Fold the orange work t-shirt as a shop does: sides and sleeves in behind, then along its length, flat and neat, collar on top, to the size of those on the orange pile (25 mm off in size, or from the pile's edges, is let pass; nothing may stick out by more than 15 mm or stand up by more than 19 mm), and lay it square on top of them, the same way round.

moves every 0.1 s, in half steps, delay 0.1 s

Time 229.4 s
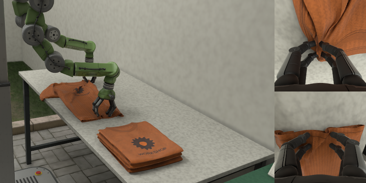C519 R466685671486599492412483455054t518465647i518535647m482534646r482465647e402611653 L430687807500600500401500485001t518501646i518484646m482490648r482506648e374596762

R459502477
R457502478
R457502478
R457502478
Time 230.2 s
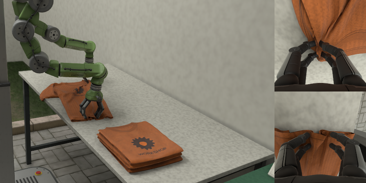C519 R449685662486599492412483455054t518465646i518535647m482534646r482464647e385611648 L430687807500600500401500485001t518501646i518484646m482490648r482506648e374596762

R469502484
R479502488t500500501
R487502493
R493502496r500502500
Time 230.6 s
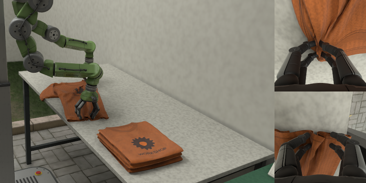C519 R445685660486599492412483455053t518465646i518535647m482534646r482464646e381610647 L430687807500600500401500485001t518501646i518484646m482490648r482506648e374596762

hold
Rt500499500
hold
hold
Rr500502501
hold
hold
hold
Rr500501500
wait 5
Rr500500499
Rr500500499
hold
Rr500500501
Rr500500501
hold
hold
hold
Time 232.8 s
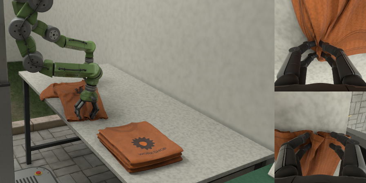C519 R445685660485599492412483455054t519465647i518535647m482534646r482465647e380610646 L430687807500600500401500485001t518501646i518484646m482490648r482506648e374596762

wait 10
Rt501500501
hold
hold
Rt500499500
hold
hold
hold
Rt499500500r500501500
Rt500505500i500495500m500495500r500505500
hold
Rt500505500r500505500
Rt500506500i500495500m500495500r500505500
Rt500506500i500495500m500495500r500505500
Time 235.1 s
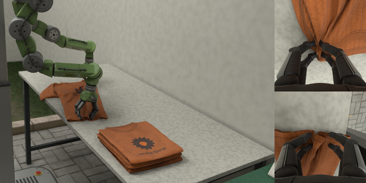C519 R445685660485599492412483455044t519470647i518531647m482530646r482469647e380610646 L430687807500600500401500485001t518501646i518484646m482490648r482506648e374596762

Rt500506500i500495500m500495500r500505500
Rt500506500i500495500m500495500r500505500
Rt500506500i500495500m500495500r500505500
Rt500506500i500495500m500495500r500505500
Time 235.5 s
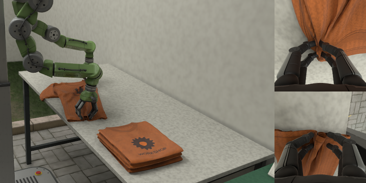C519 R445686660485599491412483455031t519478647i518525647m482525646r482473647e380610646 L430687807500600500401500485001t518501646i518484646m482490648r482506648e374596762

Rt500506500i500495500m500495500r500505500
Rt500506500i500495500m500495500r500505500
Rt500506500i500495500m500495500r500505500
Rt500506500i500495500m500495500r500505500
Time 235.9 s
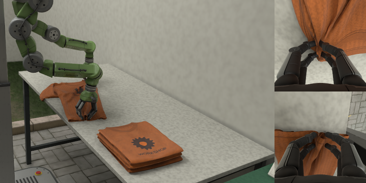C519 R445686660485598491412483455020t519484647i518520647m482520647r482477647e380610646 L430687807500600500401500485001t518501646i518484646m482490648r482506648e374596762

Rt500506500i500495500m500495500r500505500
Rt500506500i500495500m500495500r500506500
Rt500506500i500495500m500495500r500506500
Rt500506500i500494500m500494500r500506500
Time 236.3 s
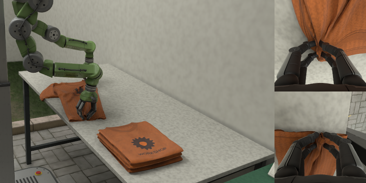C519 R445686660485598491412483455008t519491647i518515647m482515647r482483647e380610647 L430687807500600500401500485001t518501646i518484646m482490648r482506648e374596762

Rt500507499i500494499r500506499
Rt500507499i500493499m500493499r500507499
Rt500504498i500492499m500493499r500507499
Ri500496499m500492499r500507499
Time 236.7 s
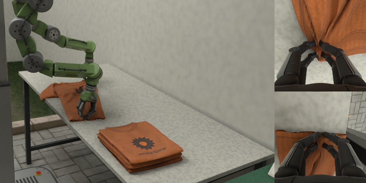C519 R445685660485598491413483455004t519494648i518514649m482512648r482487648e381610647 L430687807500600500401500485001t518501646i518484646m482490648r482506648e374596762

Rm500497499r500508499
Rt500510496i500487495m500489495r500511495
Rt500519491i500473487m500475487r500525487
Rt500527484i500462477m500463477r500535477
Rt500529482i500460474m500461475r500536476
hold
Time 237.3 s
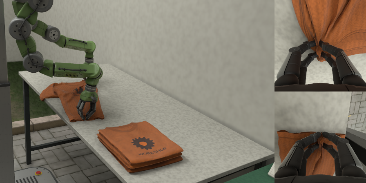C519 R445686660485598491413483455002t519495648i518513648m482511647r482490647e381610647 L430687807500600500401500485001t518501646i518484646m482490648r482506648e374596762

Rr500535477
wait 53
R499498499t500525484i500463477m500466478r500532479
R499494499t500508493i500481489m500483490r500515491
R499494499t500486498i500505497m500507498r500492498
R500494500t500480499i500516499m500518500r500481500
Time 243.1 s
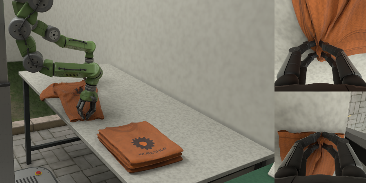C519 R444685660485598491413483455002t519494647i518512647m482511646r482489646e380610647 L430687807500600500401500485001t518501646i518484646m482490648r482506648e374596762

Rt500476500i500520500m500521500r500479501
Rm500517501r500482501
Rt500493500i500507500m500507500r500494500
Rt500500501i500501500m500501500
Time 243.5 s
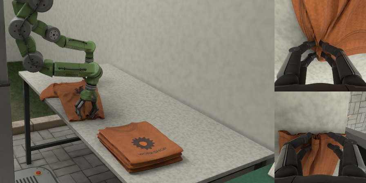C519 R445684660485598491412483455045t519469646i518530646m482531646r482468646e380610646 L430687807500600500401500485001t518501646i518484646m482490648r482506648e374596762

Rt500505499i500493499m500493499r500508499
Rt500512497i500482496m500481496r500519496
Rt500520494i500472491m500471491r500529491
Rt500514496i500481494m500480494r500519494
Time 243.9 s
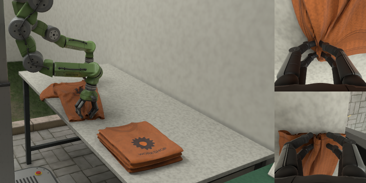C519 R445684660485598491412483455027t519477645i518520644m482520644r482479644e380610646 L430687807500600500401500485001t518501646i518484646m482490648r482506648e374596762

Rt500490503i500514504m500514504r500487504
Rt500484505m500522506r500479506
Rt500485504i500522506m500524505r500477505
Rt500495501i500509501m500510501r500491501
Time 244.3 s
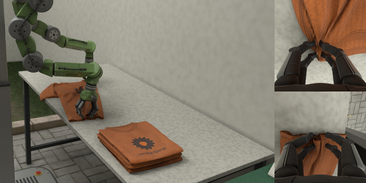C519 R445684660485598491412483455038t519472647i518527647m482529647r482471647e380610646 L430687807500600500401500485001t518501646i518484646m482490648r482506648e374596762

Rm500501500r500499500
Rm500497499r500503499
hold
Rm500498500
R496496499m500499500r500501500
R496490499
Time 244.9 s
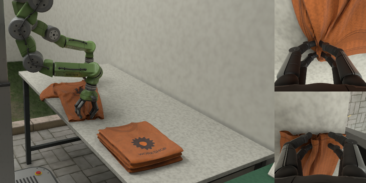C519 R445684660485598491412483455043t519471647i518529646m482530647r482470646e380610646 L430687807500600500401500485001t518501646i518484646m482490648r482506648e374596762

R494480497501498499500
R494472497503498497500
R496468499503496494500
R501468501504496493500
